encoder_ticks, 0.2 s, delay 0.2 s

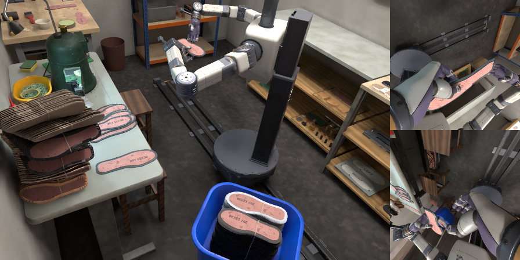R joints 80 47 -79 82 -44 80 -89, 533 -112 922, -42 91 2, 12 7 -99, 47, tips 15 16 124, 21 78 125, 4 77 126, -12 78 122, -28 80 109. L joints 68 62 -68 116 -57 57 -66, 444 81 927, -19 -98 3, -18 7 98, 0, tips 16 -39 125, 22 -55 126, 4 -51 125, -12 -48 122, -28 -49 109. Torso joints 544. Base. Camera -267 1540 1706, 30 -70 -65, -89 -45 6
2963,2587,1150,2979,1547,2958,1039,47,15,16,124,21,78,125,4,77,126,-12,78,122,-28,80,109,2826,2759,1273,3370,1403,2695,1301,0,16,-39,125,22,-55,126,4,-51,125,-12,-48,122,-28,-49,109,544,0,0,2048

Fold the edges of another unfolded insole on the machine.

2963,2587,1150,2975,1547,2962,1037,47,15,16,124,21,78,125,4,78,126,-12,77,122,-28,81,109,2807,2968,1288,3464,1320,2540,1494,0,16,-56,118,20,-46,122,4,-44,122,-12,-46,121,-28,-49,109,544,0,0,2048
